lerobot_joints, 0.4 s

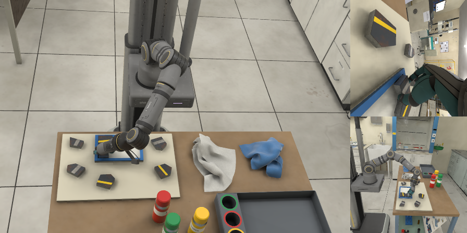R joints -16 55 -43 78 -14 67 60, 468 -214 40, -53 -8 -84, 17 -99 -1, 19, tips 12 17 104, 13 60 105, 5 38 52. Torso joints 535. Base. Camera 1385 -203 1302, -65 17 -75, 10 99 13
{"j1.pos": -15.8, "j2.pos": 54.7, "j3.pos": -42.5, "j4.pos": 77.7, "j5.pos": -13.8, "j6.pos": 67.1, "j7.pos": 60.1, "grip.pos": 24, "thumb_x.pos": 12.3, "thumb_y.pos": 17.5, "thumb_z.pos": 104.5, "index_x.pos": 13.1, "index_y.pos": 60.4, "index_z.pos": 105.2, "middle_x.pos": 5.3, "middle_y.pos": 37.7, "middle_z.pos": 52.4, "t1.pos": 535.3, "forward.pos": 0.0, "left.pos": 0.0, "turn_left.pos": 0.0}

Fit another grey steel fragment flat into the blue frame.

{"j1.pos": -15.1, "j2.pos": 55.5, "j3.pos": -42.3, "j4.pos": 76.6, "j5.pos": -13.5, "j6.pos": 67.1, "j7.pos": 60.0, "grip.pos": 5, "thumb_x.pos": 12.3, "thumb_y.pos": 31.4, "thumb_z.pos": 101.5, "index_x.pos": 14.8, "index_y.pos": 46.0, "index_z.pos": 101.5, "middle_x.pos": 5.3, "middle_y.pos": 37.2, "middle_z.pos": 53.1, "t1.pos": 535.4, "forward.pos": 0.0, "left.pos": 0.0, "turn_left.pos": 0.0}
